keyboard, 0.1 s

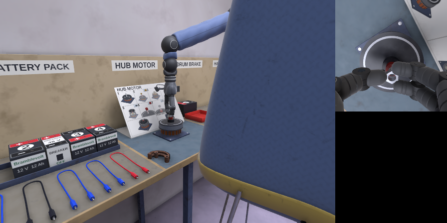R 12 264 961, 0 100 0, -12 0 99, 7, tips 0 -18 158, 15 10 160, -15 14 160. Base. Camera 386, 0 25 97, 100 2 0

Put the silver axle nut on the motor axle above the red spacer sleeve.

> f1 w1 x7
